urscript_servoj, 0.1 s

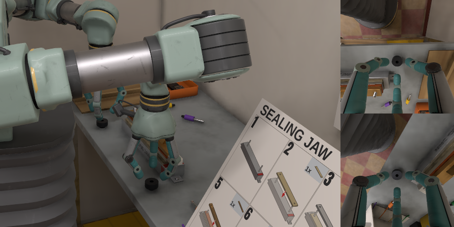R joints 101 6 -115 112 -110 75 -111, 377 25 48, 0 0 -100, 97 24 0, 41, tips 0 -29 146, 25 14 146, -25 14 147. L joints 47 71 -56 138 -143 116 153, 313 326 49, 0 0 -100, -64 77 0, 42, tips 0 29 147, 25 -15 146, -25 -15 146. Torso joints 380. Base. Camera 132 -972 688, 24 86 -44, 97 -25 4
servoj([1.7547, 0.1050, -2.0130, 1.9567, -1.9222, 1.3055, -1.9423]) # right
rq_move(181) # right
set_thumb([0.000, -0.029, 0.146]) # right
set_index([0.025, 0.014, 0.146]) # right
set_middle([-0.025, 0.014, 0.147]) # right
servoj([0.8193, 1.2472, -0.9688, 2.4120, -2.4934, 2.0313, 2.6748]) # left
rq_move(181) # left
set_thumb([0.000, 0.029, 0.147]) # left
set_index([0.025, -0.015, 0.146]) # left
set_middle([-0.025, -0.015, 0.146]) # left
set_torso([0.380])
set_base([0.000, 0.000, 0.0000])

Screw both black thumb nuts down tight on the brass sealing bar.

servoj([1.7070, 0.0924, -2.0464, 1.9365, -1.9670, 1.2786, -1.9203]) # right
set_middle([-0.025, 0.014, 0.146]) # right
servoj([0.7523, 1.2355, -0.9895, 2.3910, -2.5394, 1.9677, 2.6967]) # left
rq_move(180) # left
set_index([0.025, -0.014, 0.147]) # left
set_middle([-0.025, -0.015, 0.147]) # left
set_base([0.000, 0.000, -0.0001])
